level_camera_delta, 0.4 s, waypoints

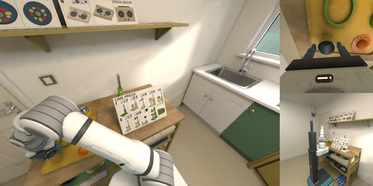R -532 660 216, 0 100 -1, 86 1 52, 72. Base. Camera 726, 0 63 78, 100 0 0

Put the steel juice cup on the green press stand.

R501502499500500500479 B500500500
